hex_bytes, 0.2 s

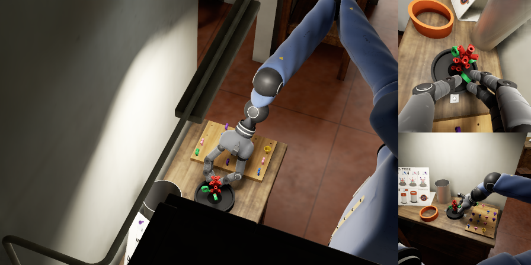R 82 1605 1117, -44 80 -41, -87 -27 41, 13, tips 0 -18 176, 15 20 178, -15 16 178. Camera 1655, 1 78 63, 100 -2 0

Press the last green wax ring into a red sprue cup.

7EE8257AA800800800E888008008008007E780480080F806
